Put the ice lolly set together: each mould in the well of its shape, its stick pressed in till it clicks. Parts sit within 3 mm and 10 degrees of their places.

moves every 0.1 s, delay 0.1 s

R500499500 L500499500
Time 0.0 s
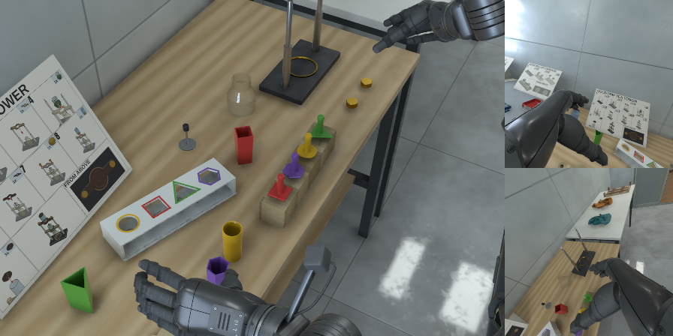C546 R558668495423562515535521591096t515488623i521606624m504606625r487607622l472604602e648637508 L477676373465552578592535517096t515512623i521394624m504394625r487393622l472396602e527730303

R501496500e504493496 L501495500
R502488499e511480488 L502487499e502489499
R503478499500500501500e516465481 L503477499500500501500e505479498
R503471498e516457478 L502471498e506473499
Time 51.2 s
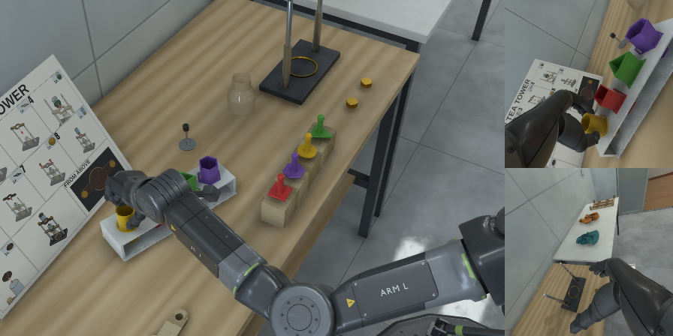C546 R581649536426563525547521585096t515488623i521606624m504606625r487607622l472604602e678606521 L438740451462592502534516407031t516477624i523431625m506431625r490457556l478459551e518703373

hold
L500500500t500494499i500502500m500503500
Lt501500500i500501500m500501500
Lt500501500i500499500m500499500
Lt500502500i500498500m500498500
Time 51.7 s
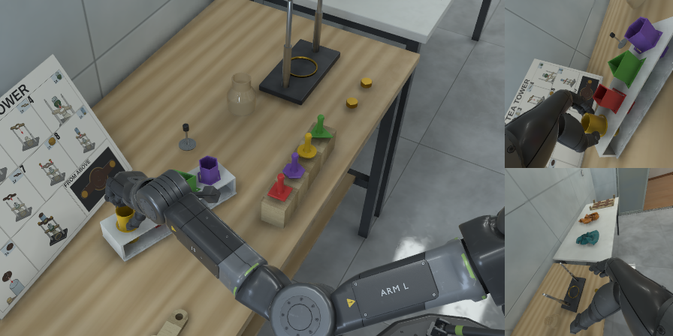C546 R581649536426563525547521585096t515488623i521606624m504606625r487607622l472604602e678606521 L438740451462592502534516407034t516479624i524431625m506430625r490457556l478459551e518703373

L500494499t500502500i500497500m500497500
L501488499t500503500i500497500m500497500
L501482500t500508500i500491500m500492500r500502504l500500502
L502482501i500491500m500492500r500501503l500501503
L507478503r500502507l501502506e497492495
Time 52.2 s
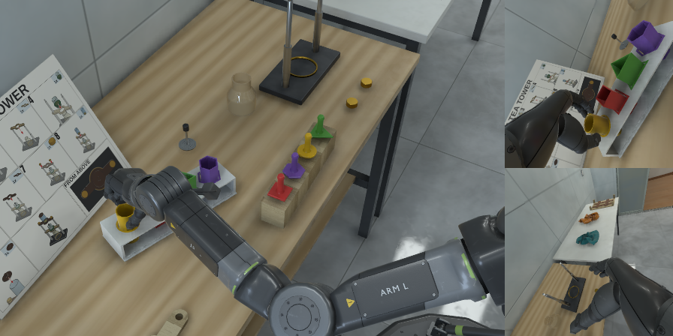C546 R581649536426563525547521585096t515488623i521606624m504606625r487607622l472604602e678606521 L439736451462592502534516407045t516484625i524424625m506424626r490458558l478459552e517702373

L515475507501500501500r500500504l501502505
L529476514502501501500r500500504l500500503
L541480520503501501500r500500502l500500502
L549483524504501501500r500500502l500500502
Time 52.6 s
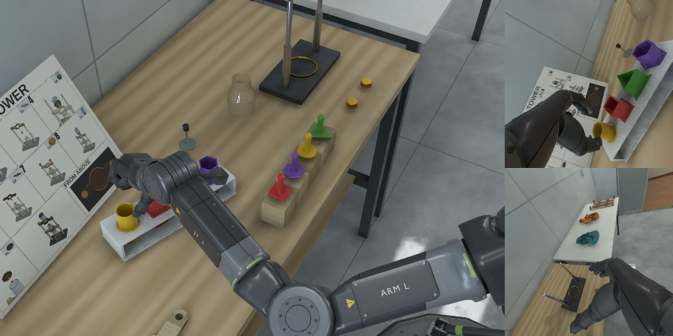C546 R581649536426563525547521585096t515488623i521606624m504606625r487607622l472604602e678606521 L445728455461592503533517407053t515488624i524420625m506419626r490458563l478460557e517701369

L551483526504500501500
L552485526503500500500r500500502
L552486527503500500500r500501501
L553489527503500500500r500501501
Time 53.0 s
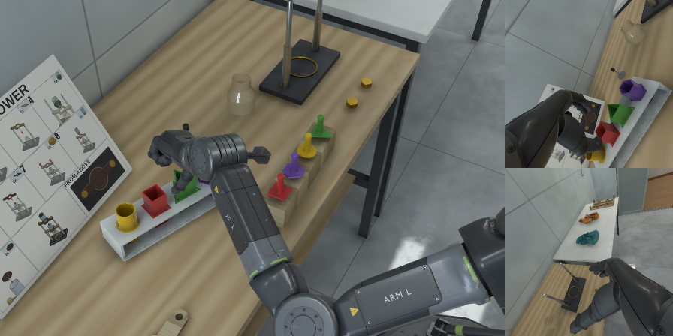C546 R581649536426563525547521585096t515488623i521606624m504606625r487607622l472604602e678606521 L464722464460591508533522408053t516488624i524420625m506419626r490459565l478461559e520706370

L554490527503500500500
L554493527503500500500
L554495528
L553497528502500500500
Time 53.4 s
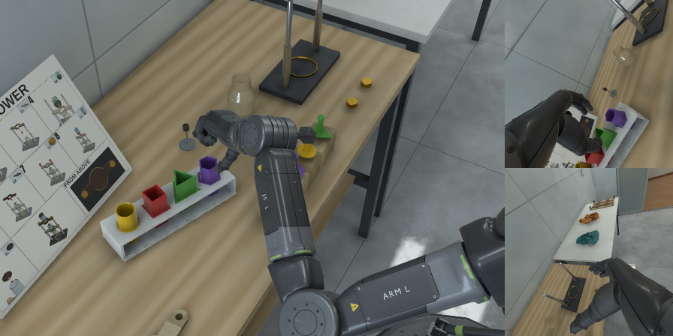C546 R581649536426563525547522585096t515488623i521606624m504606625r487607622l472604602e678606521 L485718475459591512533526409053t516488624i524420625m506419626r490460566l478461559e522711377

L554498528502500499500
L553499527502500499500l500500501
L553500527502500499500
L553500527502500499500e513509533
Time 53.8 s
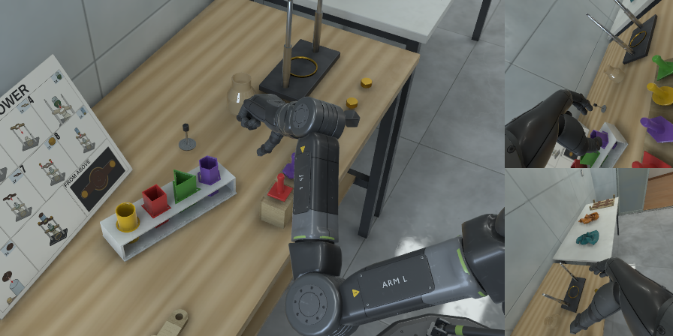C546 R581649536426563525547522585096t515488623i521606624m504606625r487607622l472604602e678606521 L505718485460591514533528410053t516488624i524420625m506419626r490460566l478461559e527716388

L553500527
L548501525497498499500
L540505522492496498500
L524513514492496499500
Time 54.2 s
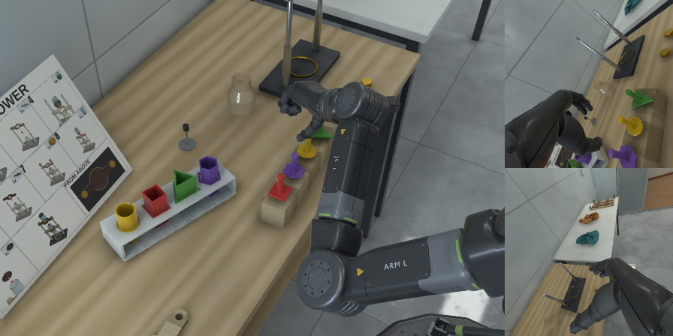C546 R581649536426563525547522585096t515488623i521606624m504606625r487607622l472604602e678606521 L524719495461591512535527410053t516488624i524420625m506419626r490460566l478461560e533718403

L511521506
L502518499
L499509498
hold
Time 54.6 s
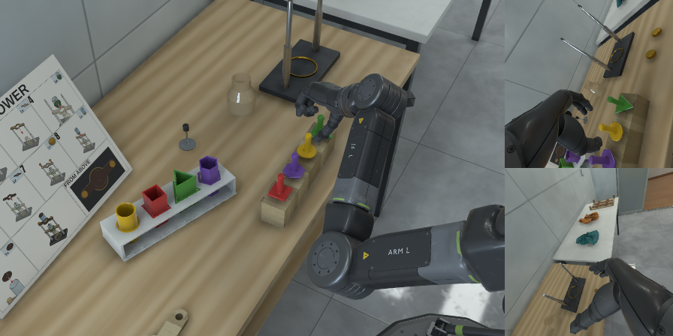C546 R581649536426562525547522585096t515488623i521606624m504606625r487607622l472604602e678605521 L529725498461592506537522410053t516488624i524420625m506419626r490460566l478461560e535719405

hold
hold
hold
hold
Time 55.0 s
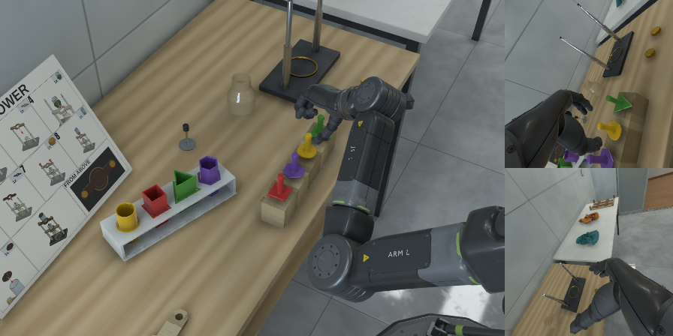C546 R581649536426562525547522585096t515488623i521606624m504606625r487607622l472604602e678606521 L529725498461592506537522410053t516488624i524420625m506419626r490460566l478461560e535719405

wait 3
L499499499
hold
hold
L499507498500500499500t499494500i500506500m501506500
L499515498t499489500i500511500m501512500
